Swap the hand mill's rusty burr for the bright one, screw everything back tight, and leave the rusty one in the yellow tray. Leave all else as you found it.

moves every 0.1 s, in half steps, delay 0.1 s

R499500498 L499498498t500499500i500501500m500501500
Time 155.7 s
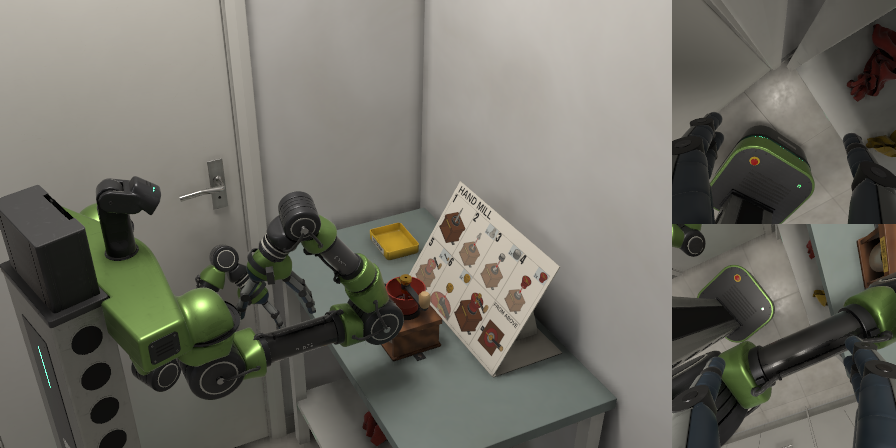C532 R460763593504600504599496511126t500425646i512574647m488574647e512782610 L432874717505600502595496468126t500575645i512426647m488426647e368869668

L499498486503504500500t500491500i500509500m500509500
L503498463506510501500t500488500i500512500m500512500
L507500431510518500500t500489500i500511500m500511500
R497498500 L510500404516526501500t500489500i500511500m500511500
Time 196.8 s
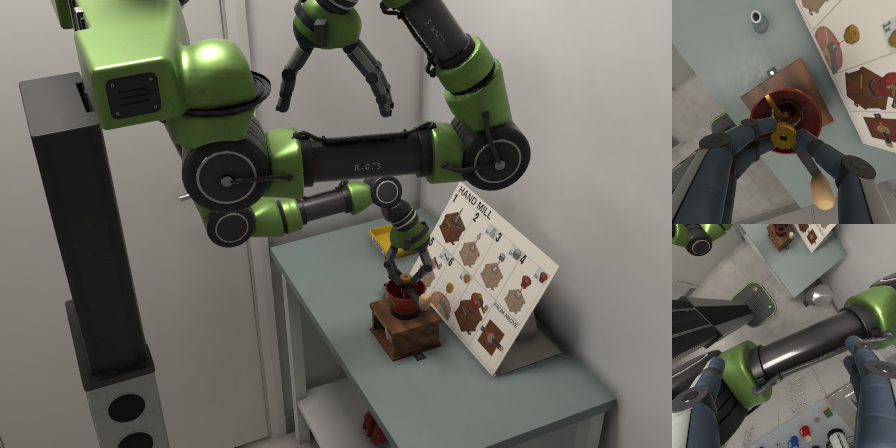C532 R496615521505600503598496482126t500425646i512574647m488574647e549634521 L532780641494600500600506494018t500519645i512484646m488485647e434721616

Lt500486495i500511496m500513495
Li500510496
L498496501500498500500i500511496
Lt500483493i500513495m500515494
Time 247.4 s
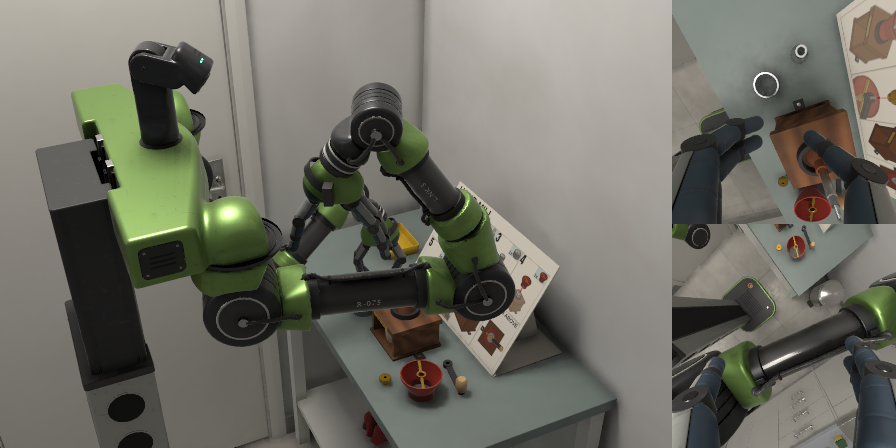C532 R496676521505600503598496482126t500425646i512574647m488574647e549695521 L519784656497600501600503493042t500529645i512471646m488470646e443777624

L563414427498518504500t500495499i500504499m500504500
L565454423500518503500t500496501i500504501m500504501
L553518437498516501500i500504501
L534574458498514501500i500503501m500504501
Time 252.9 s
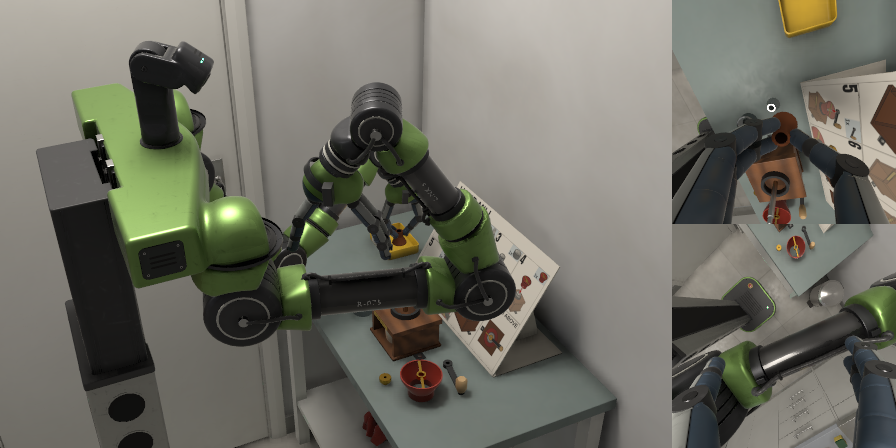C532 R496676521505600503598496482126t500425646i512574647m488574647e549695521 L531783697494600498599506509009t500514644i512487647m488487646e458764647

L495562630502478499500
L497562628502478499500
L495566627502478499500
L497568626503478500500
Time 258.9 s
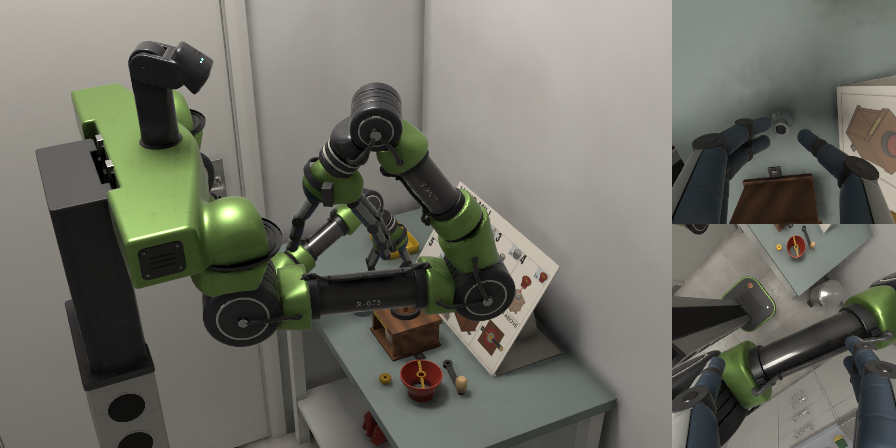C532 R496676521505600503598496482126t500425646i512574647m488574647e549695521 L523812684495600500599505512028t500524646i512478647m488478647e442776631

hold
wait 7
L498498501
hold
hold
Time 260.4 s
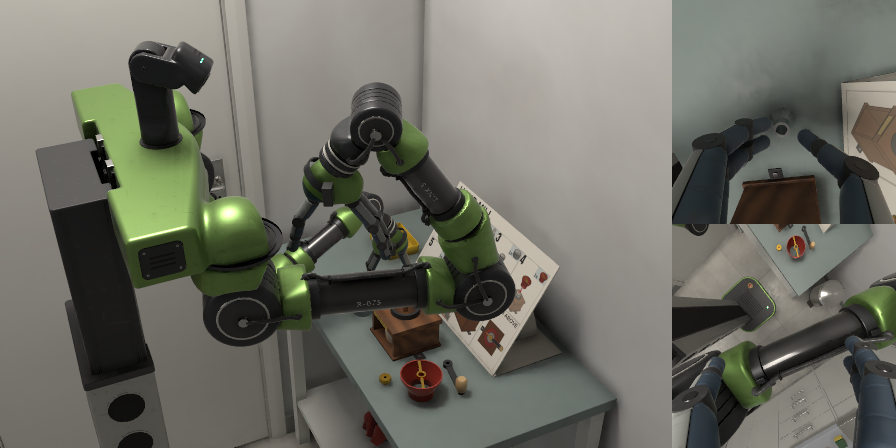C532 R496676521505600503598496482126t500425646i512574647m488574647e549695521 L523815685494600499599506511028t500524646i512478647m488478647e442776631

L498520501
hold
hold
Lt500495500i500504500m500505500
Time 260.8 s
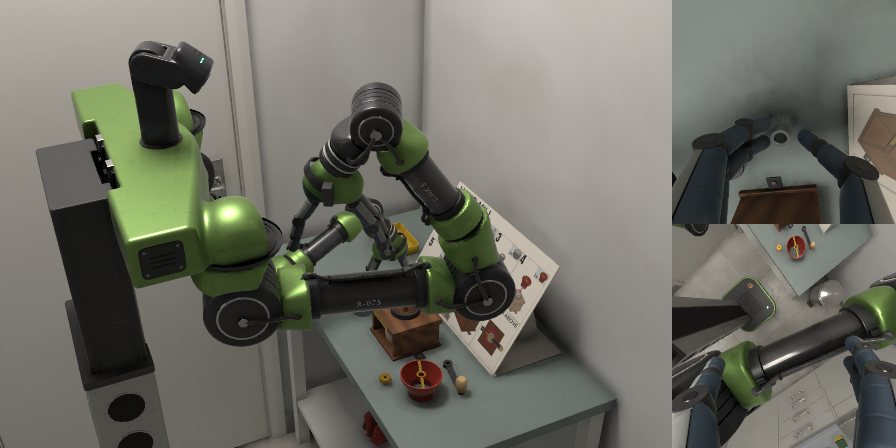C532 R496676521505600503598496482126t500425646i512574647m488574647e549695521 L523818685494600499599506511028t500524646i512478647m488478647e442776631

Lt500494500i500505500
Lt500494500i500505500m500505500
Lt500494500i500505500m500505500
Lt500494500i500505500m500505500
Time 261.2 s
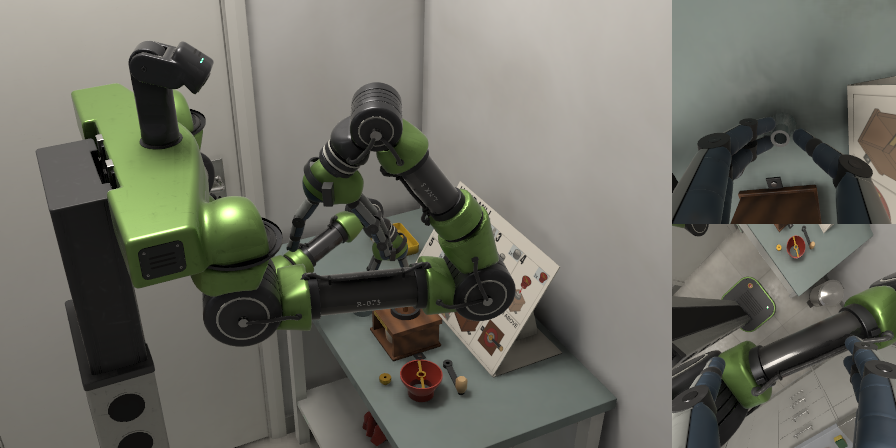C532 R496676521505600503598496482126t500425646i512574647m488574647e549695521 L523818685494600499599506511016t500517646i512484647m488483647e442777631

Lt500494500i500505500m500506500
Lt500499500i500505500m500501500
Lt500496498i500502499m500503498
Lt500491496i500505497m500507497
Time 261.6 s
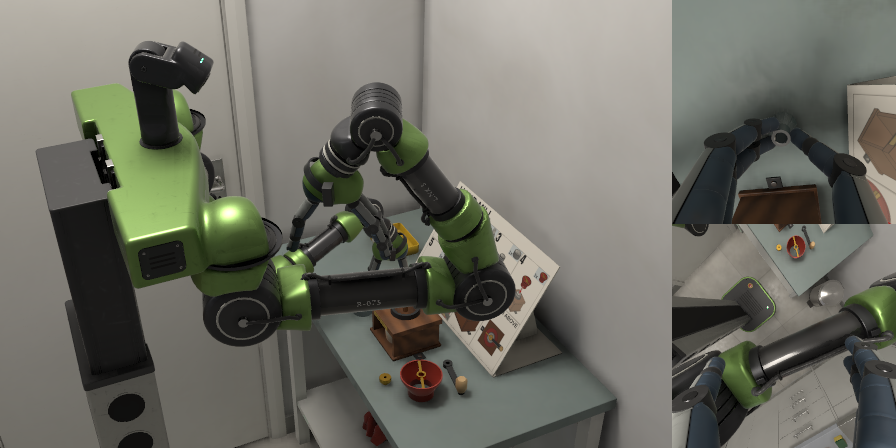C532 R496676521505600503598496482126t500425646i512574647m488574647e549695521 L523818685494600499599506511012t500515646i512486647m488485647e442777631

Lt500487494i500508496m500510496
Lt500490496i500507497m500508497
hold
hold
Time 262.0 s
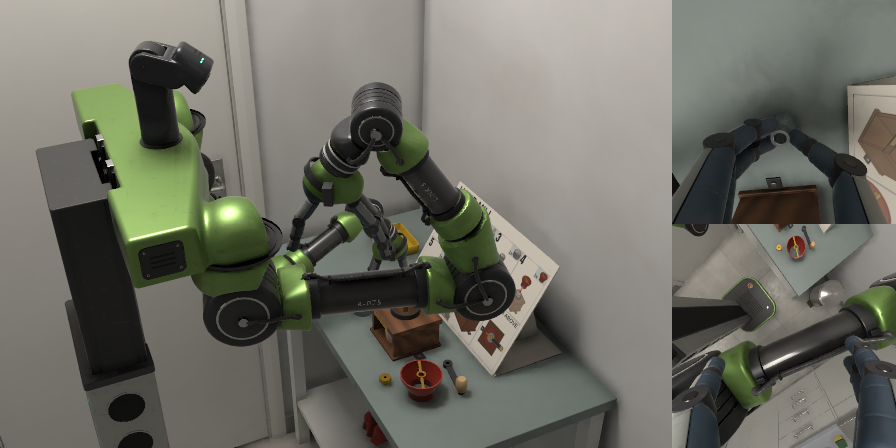C532 R496676521505600503598496482126t500425646i512574647m488574647e549695521 L523818685494600499599506511010t500513645i512487646m488485647e442777631

L499474498500502500500
L499448496500504500500
L501414487499508498500
L502392476500514500500
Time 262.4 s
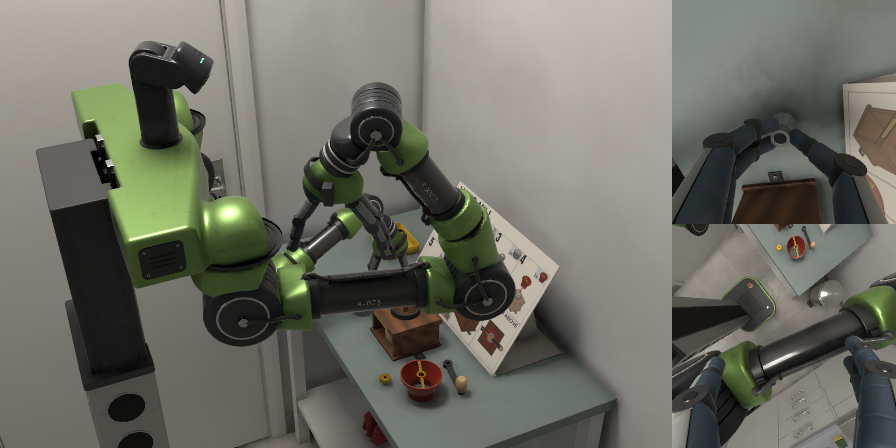C532 R496676521505600503598496482126t500425646i512574647m488574647e549695521 L523812684494600499599506510010t500513645i512487646m488485647e442776632

L506380461500518500500t500490496i500508497m500509496
L510376446500520500500t500489496i500509497m500510496
L514380431498520501500t500488495i500510496m500511496
L516388419498518501500
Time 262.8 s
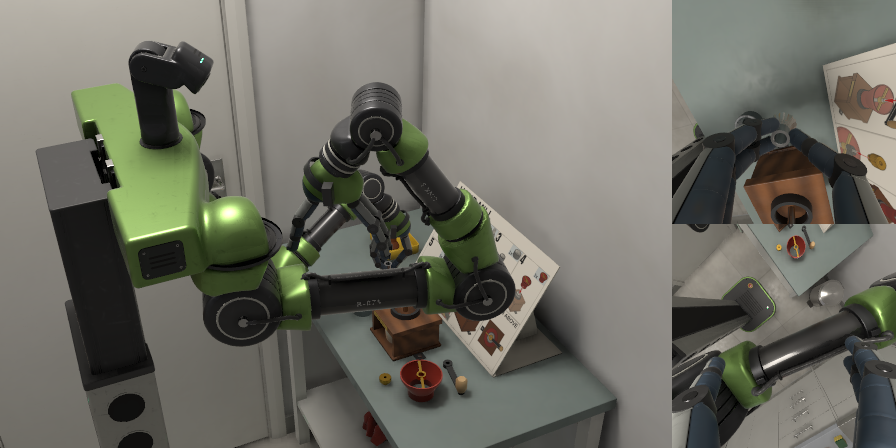C532 R496676521505600503598496482126t500425646i512574647m488574647e549695521 L525793677495600500600505499010t500513645i512487646m488486646e447774633

L516396409498518501500
L518404403498518501500
L518412396498520501500
L521422389498520501500
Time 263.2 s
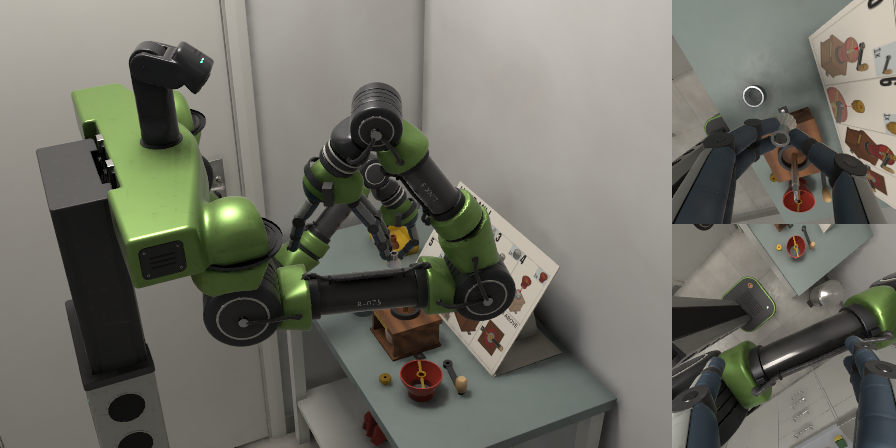C532 R496676521505600503598496482126t500425646i512574647m488574647e549695521 L528777662494600500599506489009t500513645i512487646m488486646e453772631

L521438386500520500500
L521458389500518500500
L517488414500514500500
L509514444
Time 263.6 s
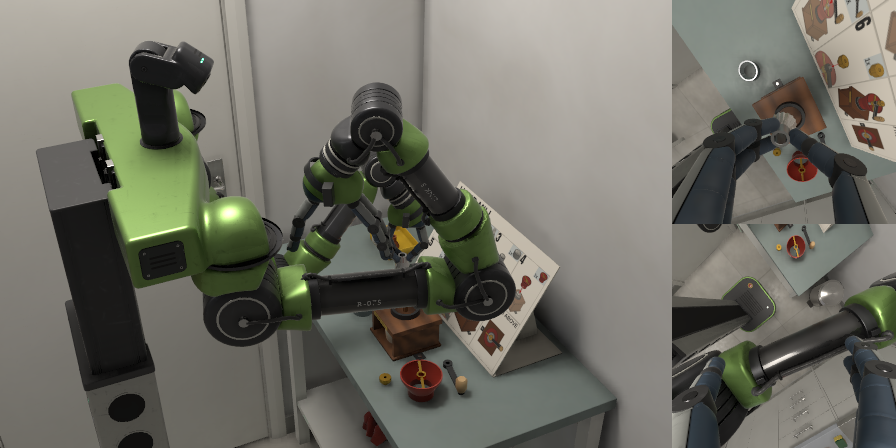C532 R496676521505600503598496482126t500425646i512574647m488574647e549695521 L532769645494600502598506479009t500513645i512487646m488486646e458771626

L501522474
L499516491497502500500
hold
hold
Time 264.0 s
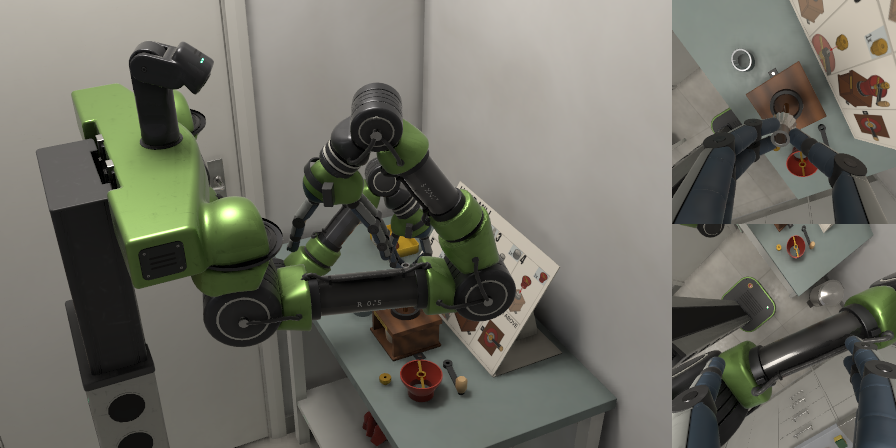C532 R496676521505600503598496482126t500425646i512574647m488574647e549695521 L532772641494600501597506477009t500513645i512487646m488486646e456772624

hold
hold
L499508498
L499518498501500502500
L499530498
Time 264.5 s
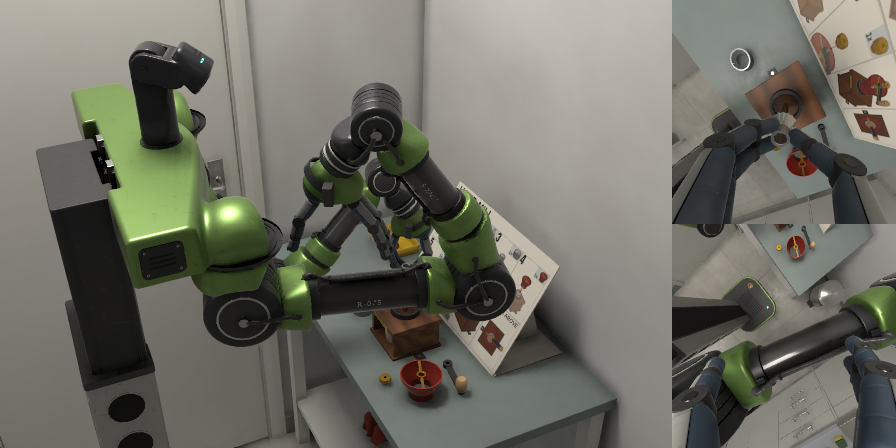C532 R496676521505600503598496482126t500425646i512574647m488574647e549695521 L532773641494600501597506477009t500513645i512487646m488486646e456772624

L499538498
L497550500
L497558500
L497574500
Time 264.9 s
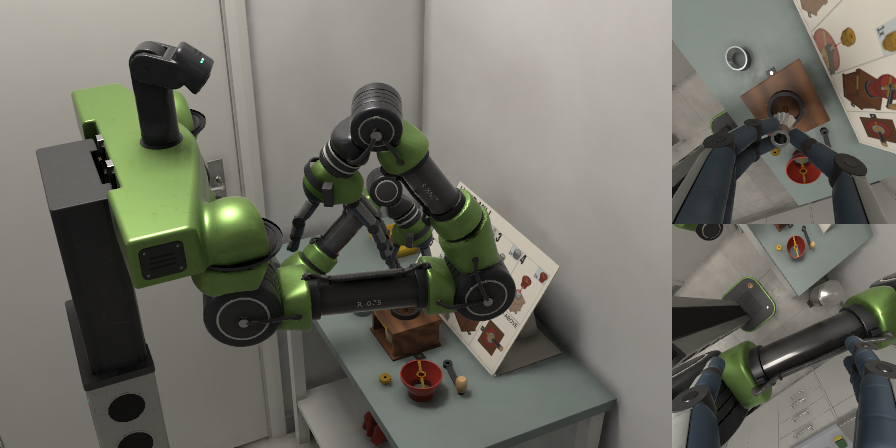C532 R496676521505600503598496482126t500425646i512574647m488574647e549695521 L533781641493600501597507477009t500513645i512487646m488486646e452774623

L497586500
L498584501
L498570501
L497542500
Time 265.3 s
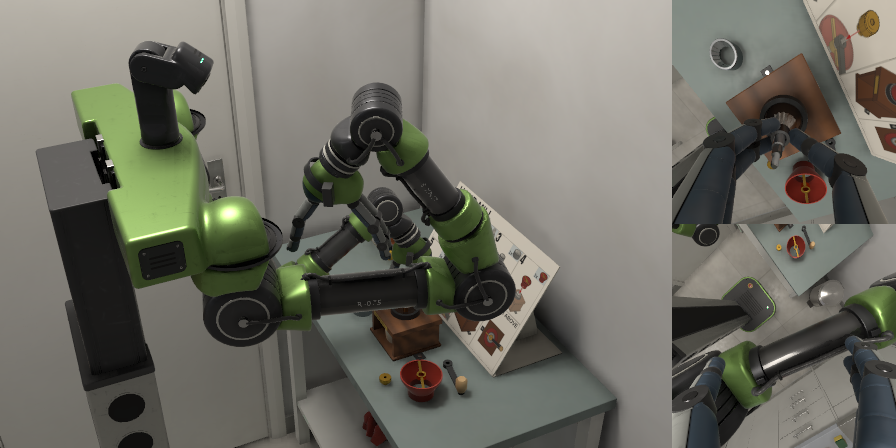C532 R496676521505600503598496482126t500425646i512574647m488574647e549695521 L533794641493600501597507477009t500513645i512487646m488486646e446777621

L497520500
hold
hold
hold
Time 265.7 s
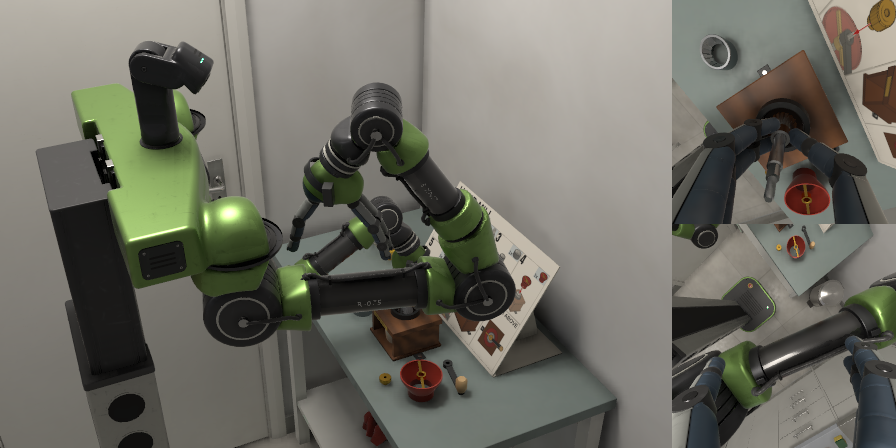C532 R496676521505600503598496482126t500425646i512574647m488574647e549695521 L533797641493600501597507477010t500513645i512487646m488485647e445777620

hold
Lt500494498i500505498m500506498
Lt500501500i500501500m500501500
Lt500502500i500498500m500499500
Lt500502500i500497500m500497500
Lt500503500i500496500m500496500
Lm500496500
Lt500503500m500498500
hold
Lt500502500i500499500
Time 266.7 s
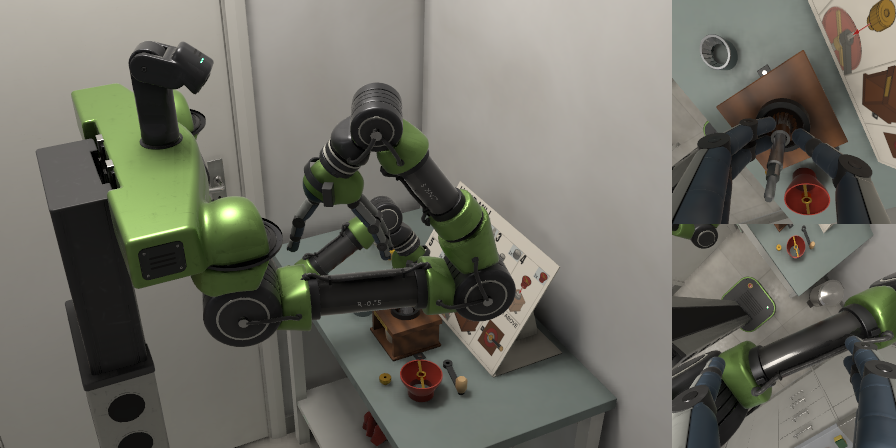C532 R496676521505600503598496482126t500425646i512574647m488574647e549695521 L533797641493600501597507477022t500520646i512481646m488481647e445777620

hold
Li500499500
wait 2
L497470500t500502500i500497500m500498500
L497438500t500504500i500496500m500496500
L498406501t500505500i500495500m500496500
L497390502m500497500
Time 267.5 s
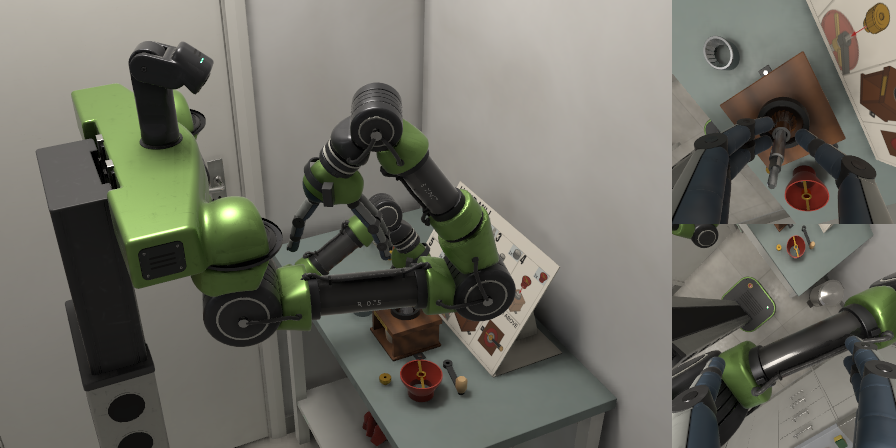C532 R496676521505600503598496482126t500425646i512574647m488574647e549695521 L532791641493600501597507477027t500523646i512479647m488478647e448776621

L485386516500494500500t500504500i500496500m500496500
L468398531499488498500t500503500i500496500m500496500
L447450553500482497500t500505500i500495500m500495500
L433510571500480497500
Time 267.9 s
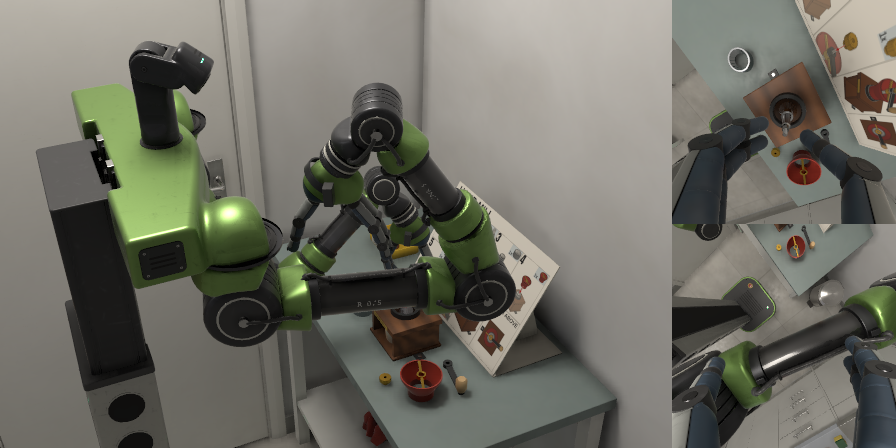C532 R496676521505600503598496482126t500425646i512574647m488574647e549695521 L530774644494600501598506481036t500527646i512474647m488474647e453773625

L426564578500480497500t500505500i500496500m500495500
L427594577500480497500i500497500
L433610571500480497500t500504500i500495500m500495500
L436618566500480497500t500503500
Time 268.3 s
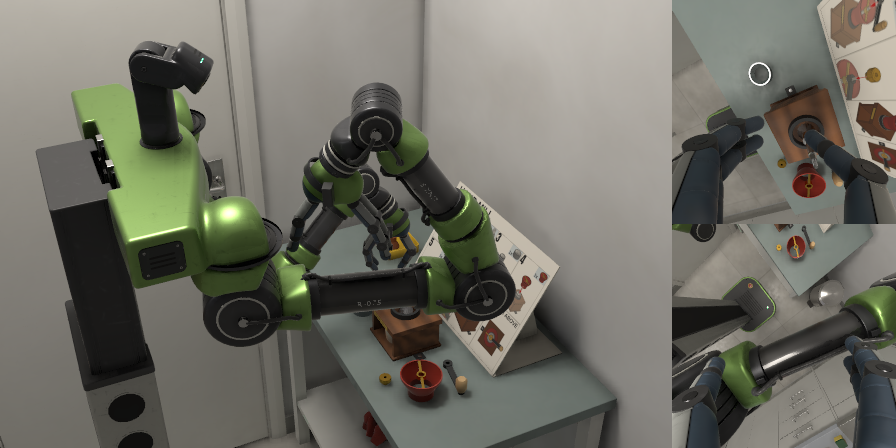C532 R496676521505600503598496482126t500425646i512574647m488574647e549695521 L519784656496600500600504492046t500532646i512469647m488469647e440778624

L442624559502480496500t500505500i500495500m500495500
L445626554502480496500
L456616544502482496500t500504500i500496500m500496500
L466598532500486497500
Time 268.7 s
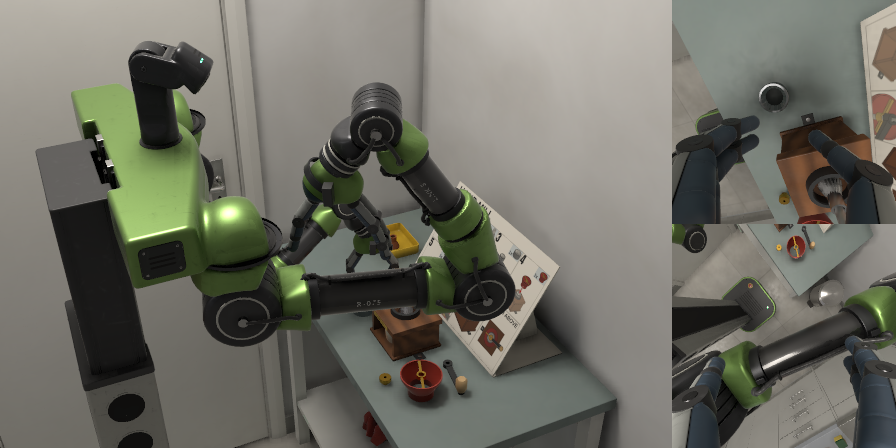C532 R496676521505600503598496482126t500425646i512574647m488574647e549695521 L509806667498600500600502504056t500537646i512464647m488464647e428782619

L480566520502490499500
hold
hold
hold
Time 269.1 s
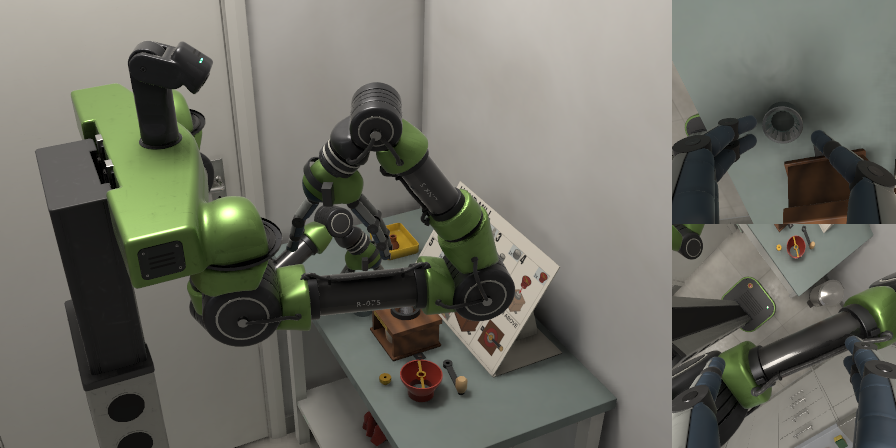C532 R496676521505600503598496482126t500425646i512574647m488574647e549695521 L507814669498600500600502508059t500539646i512463647m488462647e424782617

hold
hold
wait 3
L499510498499500498500
L499522498
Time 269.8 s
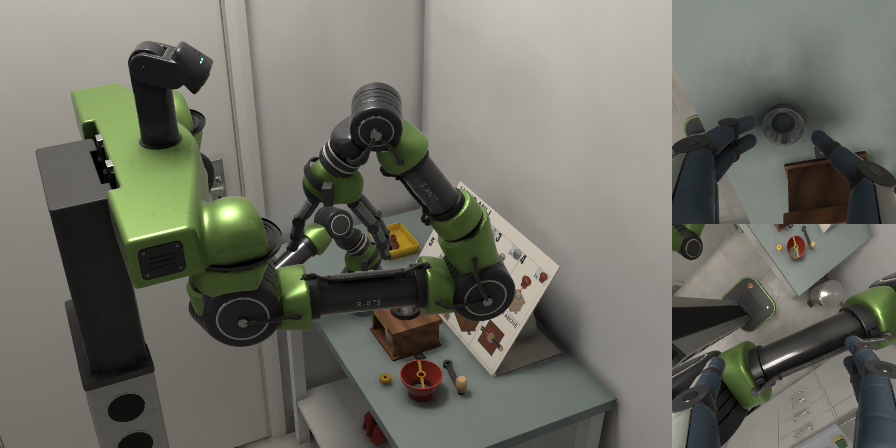C532 R496676521505600503598496482126t500425646i512574647m488574647e549695521 L507815669499600500600501509059t500539646i512462647m488462647e424782617

L499530498
L499528498
L499518498
L499510498
